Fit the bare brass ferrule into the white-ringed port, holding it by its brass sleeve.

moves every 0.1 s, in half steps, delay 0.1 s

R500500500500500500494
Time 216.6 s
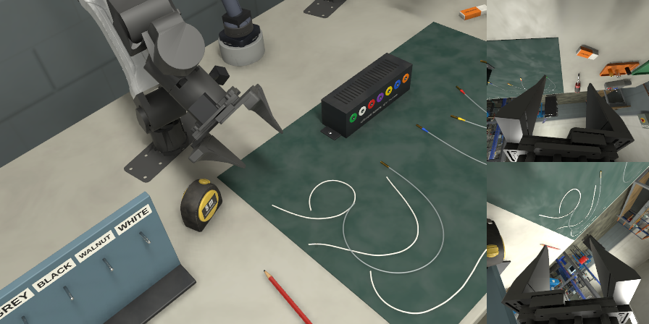C546 R486632381559571462580452535075 L584633495539584463584483552075

R504500500503500503500
R513498500509500509493
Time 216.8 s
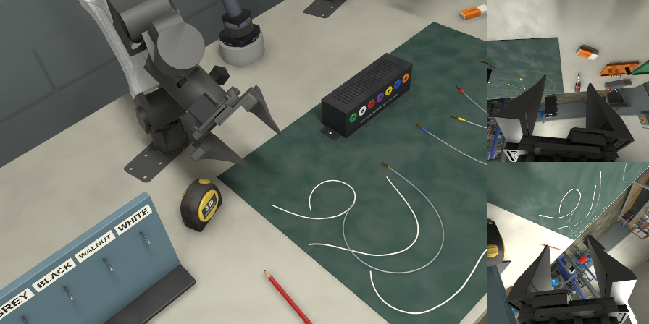C546 R486632381559571462580452535069 L584633495539584463584483552075

R528496497515498516500
R545486492519494522494
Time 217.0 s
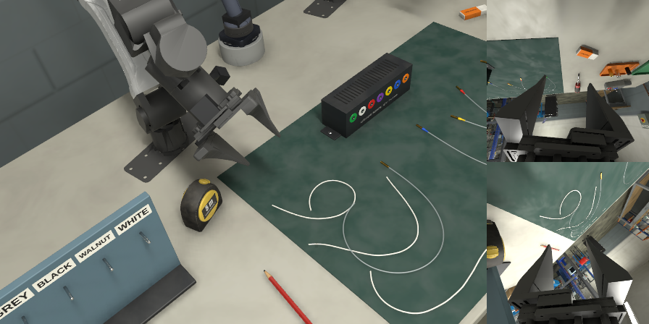C546 R487633382558573465581453535062 L584633495539584463584483552075

R560482490519492526500
R570484490521490531494
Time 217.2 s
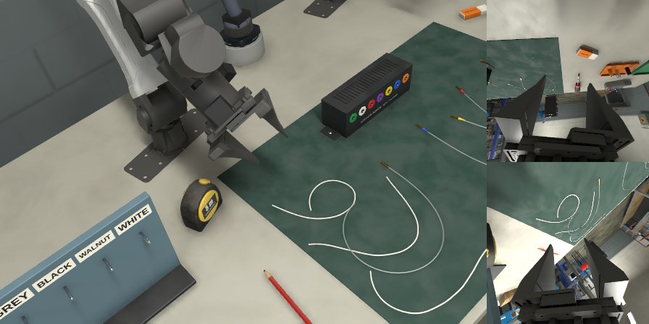C546 R491632381556577470581454536056 L584633495539584463584483552075

R579498496520488538500
R584512503522486543493
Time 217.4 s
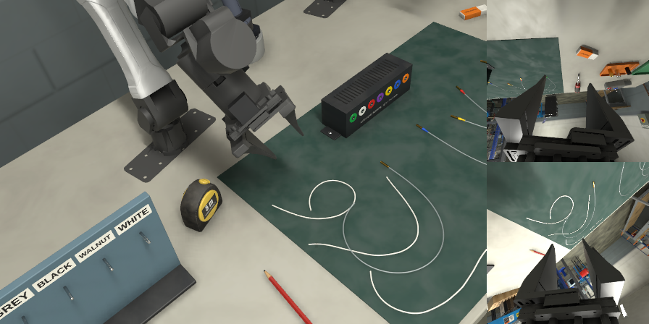C546 R498630380553581476582458538050 L584633495539584463584483552075

R585526510520484549500
R586538515517484550494
